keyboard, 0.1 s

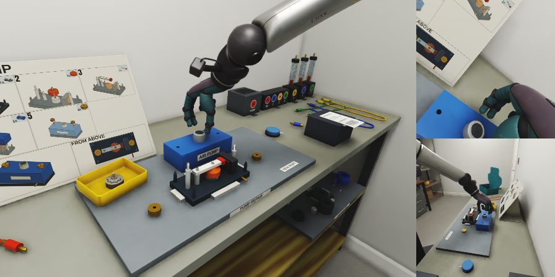R -9 262 603, 0 100 0, -66 0 75, 44, tips 15 17 125, 24 76 125, 7 77 125, -10 40 66, -21 39 60. Camera 369, 2 45 90, 100 -5 0

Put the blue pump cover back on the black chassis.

> f5 x1
